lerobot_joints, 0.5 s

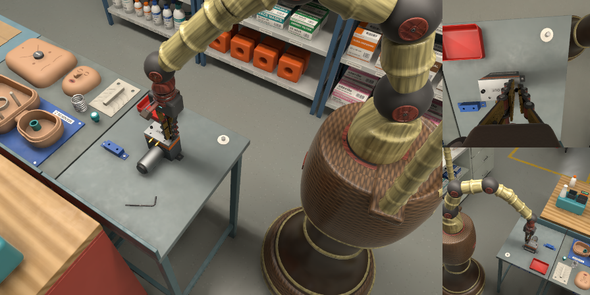R joints -12 18 47 72 0 42 113, 624 129 115, 1 0 -100, -98 19 0, 8. Torso joints 290. Base. Camera 198 716 1017, 23 -54 -81, -92 -39 -1
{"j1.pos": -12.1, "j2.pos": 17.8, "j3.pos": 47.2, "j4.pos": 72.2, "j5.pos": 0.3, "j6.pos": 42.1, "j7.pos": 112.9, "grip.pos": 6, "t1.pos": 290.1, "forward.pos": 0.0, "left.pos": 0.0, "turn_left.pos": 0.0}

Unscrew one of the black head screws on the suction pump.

{"j1.pos": -12.2, "j2.pos": 18.8, "j3.pos": 46.3, "j4.pos": 71.9, "j5.pos": 0.4, "j6.pos": 42.2, "j7.pos": 46.2, "grip.pos": 4, "t1.pos": 290.1, "forward.pos": -0.1, "left.pos": 0.0, "turn_left.pos": 0.0}
